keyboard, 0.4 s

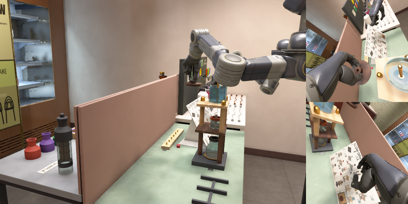R 419 235 1501, 0 100 0, -94 0 -33, 11, tips 18 29 107, 18 65 108, 6 43 74, -10 40 66, -22 39 59. L 206 142 1203, 0 100 0, 12 0 -99, 20, tips 16 -31 124, 23 -65 125, 6 -65 125, -10 -42 56, -22 -42 51. Base. Camera 559, 0 21 98, 100 -1 0

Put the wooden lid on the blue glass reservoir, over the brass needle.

L> d59 r55 s2 e9 x15
